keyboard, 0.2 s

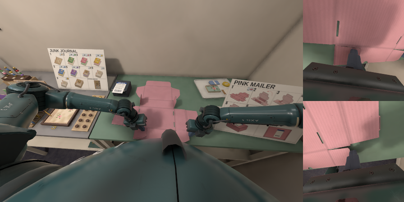R 221 556 226, -11 99 1, 99 11 -10, 0. L -52 555 258, 33 94 -3, 94 -33 -9, 0. Base. Head 9 50. Camera 577, 0 76 65, 100 0 0

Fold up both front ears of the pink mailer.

R> a2 r10 j4
